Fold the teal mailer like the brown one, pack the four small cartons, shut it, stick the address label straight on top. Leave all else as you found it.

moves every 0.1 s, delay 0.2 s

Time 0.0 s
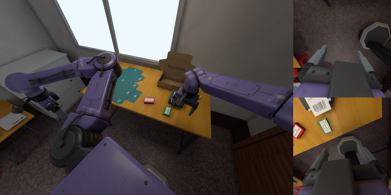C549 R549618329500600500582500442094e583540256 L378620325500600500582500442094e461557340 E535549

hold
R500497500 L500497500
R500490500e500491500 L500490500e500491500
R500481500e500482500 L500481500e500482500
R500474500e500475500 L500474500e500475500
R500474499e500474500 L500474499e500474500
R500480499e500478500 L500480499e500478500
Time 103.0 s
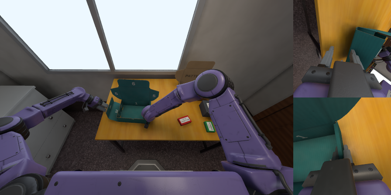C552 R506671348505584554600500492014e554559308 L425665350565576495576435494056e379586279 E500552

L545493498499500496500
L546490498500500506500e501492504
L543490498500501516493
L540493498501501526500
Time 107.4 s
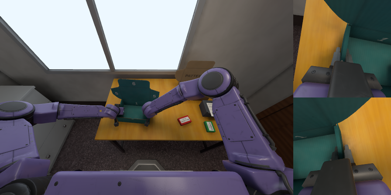C552 R507669347504591542600499492018e556557307 L449670352503583555600502492015e387577289 E500552

L498501501500500500500
hold
L498502501
R503498502499499501500 L502501502501498501500
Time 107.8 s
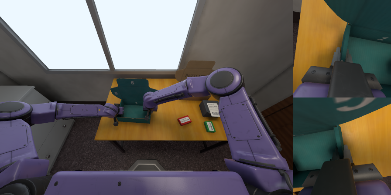C552 R506666345503598522600499492014e563558307 L449670352506584554600498492014e386576288 E500552

R509497507499497502500 L508499503501497502500
R520496515499494502500 L519498505500493502500
R529496522499491502500 L528497506501491502500
R536496526499489502500e536509498 L535499506501489501500
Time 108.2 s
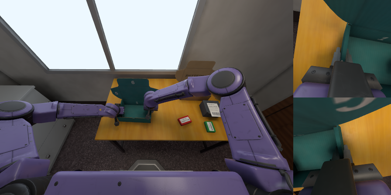C552 R508666347503598521600499494014e564558307 L451670352505584554600498494014e387576289 E500552

R538498528499488501500e537513497 L537500506501488501500
R538499528499488501500 L538501506501488501500
R537500528500488501500 L538500506500488502500
R537499529500488502500 L538500506500488502500e543511521
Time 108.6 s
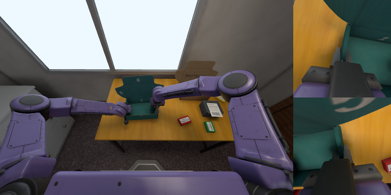C552 R518665354500598521600499505014e574560307 L461669354498584554600499505014e396578296 E500552

R536499528499487502500 L539500505500488501500
R536499528499487501500 L540501505500488501500
R535500528500488501500 L540501505501488501500
R533500526500488501500 L537502506501488501500
